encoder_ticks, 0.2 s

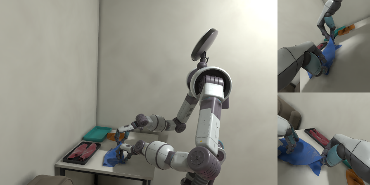R joints 24 21 -40 111 -2 -62 34, 621 7 83, 26 6 -96, 93 25 27, 0, tips 20 49 152, 28 65 155, 6 64 154. L joints 18 50 -45 112 3 -25 42, 559 151 28, 35 -21 -91, -80 44 -41, 14, tips 22 -41 153, 30 -76 155, 6 -76 154. Torso joints 553. Base. Camera 266 1400 704, 16 -98 -14, -98 -17 6
2323,2282,1589,3312,2021,1344,2434,0,20,49,152,28,65,155,6,64,154,2252,2617,1537,3326,2087,1767,2532,14,22,-41,153,30,-76,155,6,-76,154,553,0,0,2048

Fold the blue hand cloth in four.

2295,2282,1593,3303,1970,1403,2454,0,24,70,144,29,49,148,6,57,151,2251,2625,1540,3322,2091,1777,2532,18,21,-37,154,30,-76,155,6,-76,154,553,0,0,2048
